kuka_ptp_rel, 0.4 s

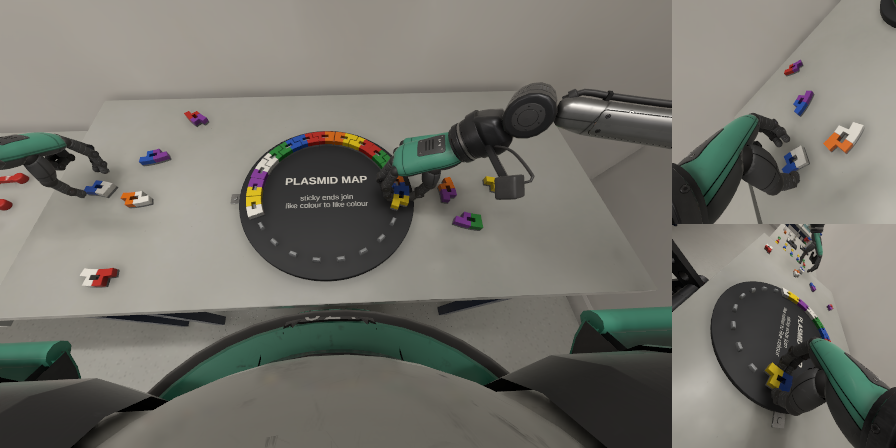R joints 97 74 -108 128 99 -43 -32, 361 -143 50, 1 1 -100, 23 97 1, 25, tips 15 27 124, 24 66 125, 6 67 125, -10 42 56, -22 42 51. L joints 94 100 -104 103 97 -39 -16, 428 488 41, 0 0 -100, -97 23 0, 47, tips 15 -16 125, 24 -78 126, 7 -78 125, -10 -40 66, -21 -39 59. Torso joints 271. Base. Head -2 58. Camera 108 -3 444, 44 -2 -90, -4 -100 0

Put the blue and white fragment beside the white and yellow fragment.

R: PTP_REL {A1 -0.90, A2 -0.29, A3 -0.28, A4 -0.50, A5 -0.15, A6 0.63, A7 -1.07}
R: GRIP(10.0)
L: PTP_REL {A1 -0.87, A2 -0.46, A3 -0.70, A4 -0.26, A5 -0.78, A6 1.70, A7 1.15}
L: GRIP(42.5)
L: SET_thumb({thumb_x -0.1, thumb_y -4.2, thumb_z 0.0})
L: SET_index({index_x 0.0, index_y 2.8, index_z 0.0})
L: SET_middle({middle_x 0.0, middle_y 2.5, middle_z 0.0})
